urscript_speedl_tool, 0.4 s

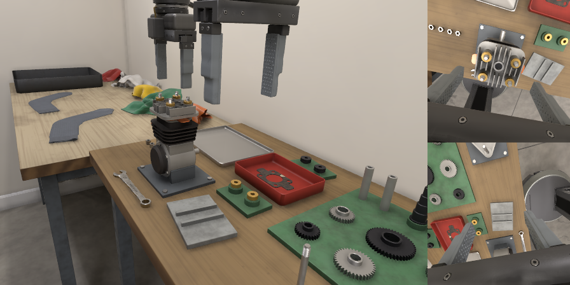R 37 73 357, 0 100 0, -84 0 -54, 76. L -80 108 627, 0 100 0, 55 0 -84, 102. Base. Camera 339, 1 37 93, 100 -3 0

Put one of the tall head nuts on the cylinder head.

speedl(in_tool([0.000, 0.000, 0.000, 0.00, 0.00, 0.00]), a=5) # right
rq_move(80) # right
speedl(in_tool([0.013, -0.079, -0.002, 0.00, 0.00, -0.59]), a=5) # left
rq_move(111) # left
set_base([0.000, 0.000, 0.000])
